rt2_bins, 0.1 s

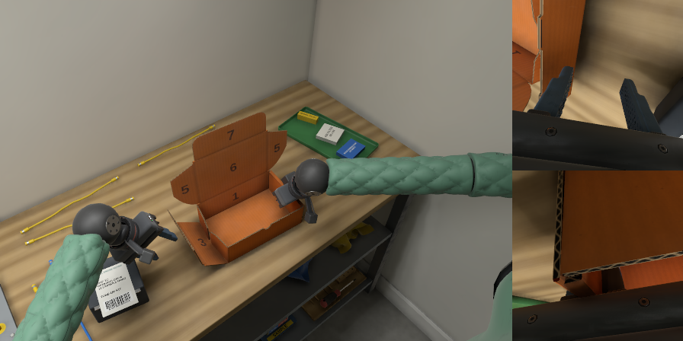R 647 -458 23, 48 -12 -87, 23 97 0, 9. L 722 -104 89, -7 -54 -84, 19 82 -54, 55. Base. Camera 184 149 920, 48 -51 -72, -72 -69 1

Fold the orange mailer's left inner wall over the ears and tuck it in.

0 128 128 128 128 128 128 254 125 115 122 125 128 128 129 128 128 128
